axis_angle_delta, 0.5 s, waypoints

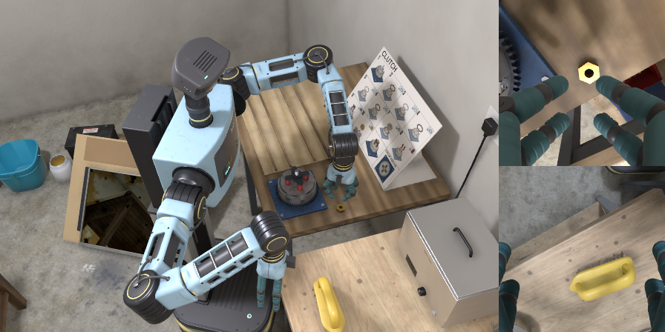R 340 -360 252, 0 0 -100, 0 100 0, 112, tips 19 -66 131, 19 66 131, -19 66 131, -19 -66 131. L 446 60 92, -1 0 -100, 100 -9 -1, 21, tips 19 19 131, 19 -19 131, -19 -19 131, -19 19 131. Base. Camera 511 -887 1335, -23 61 -76, 96 26 -8

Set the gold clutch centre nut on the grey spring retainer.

right position: 0.0 0.0 0.0; thumb: 0.0 0.0 0.0; index: 0.0 0.0 0.0; middle: 0.0 0.0 0.0; ring: 0.0 0.0 0.0
left position: 0.9 -0.1 -7.7; rotation: -0.01 -0.07 1.00 6.6; gripper: 2.2; thumb: 0.0 0.0 0.0; index: 0.0 0.0 0.0; middle: 0.0 0.0 0.0; ring: 0.0 0.0 0.0
base: 0.0 0.0 0.0
